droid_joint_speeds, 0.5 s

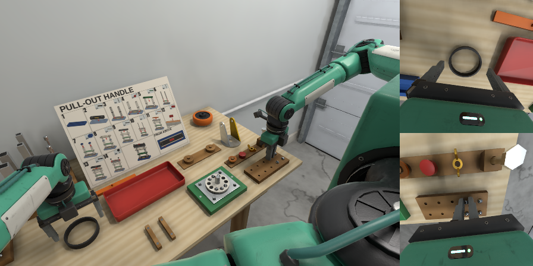R joints 81 50 -109 123 70 -72 74, 435 -208 29, 0 -1 -100, 6 -100 1, 11. L joints 80 62 -98 89 86 -72 26, 595 445 47, 0 -1 -100, -4 -100 1, 106. Torso joints 609. Base. Camera 103 403 598, 64 -51 -58, -64 -77 -2

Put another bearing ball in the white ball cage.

[0.09, -0.18, 0.06, 0.01, 0.12, -0.09, 0.14, 1.00, 0.00, 0.00, 0.00, 0.00, 0.00, 0.00, 0.00, 0.04, 0.000, 0.000, 0.000, 0.000]
